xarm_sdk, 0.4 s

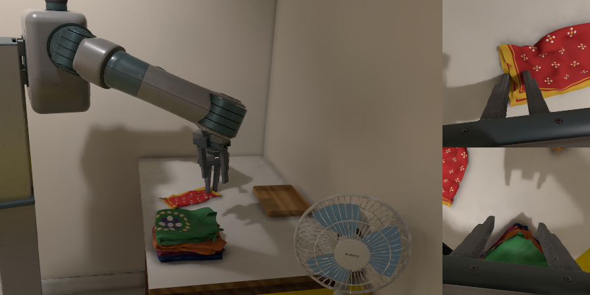R 519 -214 972, 14 -4 -99, 42 -90 9, 80. L 638 52 794, -3 0 -100, -99 -12 3, 26. Base. Camera -101 -1444 1539, 44 84 -32, 89 -44 5
right.set_servo_cartesian([518.7, -213.8, 972.3, 174.8, -6.1, 25.8])
right.set_gripper_position(530)
left.set_servo_cartesian([637.9, 51.7, 793.7, 178.1, 0.0, -83.0])
left.set_gripper_position(173)
base.move(0.0, 0.0, 0.0)

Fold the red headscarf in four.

right.set_servo_cartesian([518.7, -213.8, 972.4, 174.7, -6.1, 25.7])
left.set_servo_cartesian([633.8, 51.7, 793.5, 178.0, 0.0, -82.9])
left.set_gripper_position(127)
base.move(-0.1, 0.0, 0.0)
